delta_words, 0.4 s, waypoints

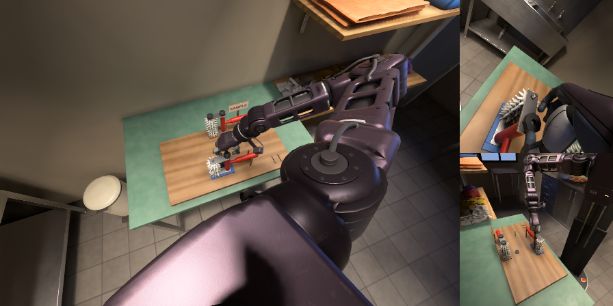R -11 549 290, 1 100 0, -100 1 -8, 21, tips 14 16 91, 14 62 91, 5 37 62, -8 34 55, -19 34 49. Base. Head -39 62. Camera 711, 0 88 47, 100 0 0

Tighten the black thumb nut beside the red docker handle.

R left 1 up 1 near 1 ccw 38 open 1i500500500m500500500r500500500l501500500
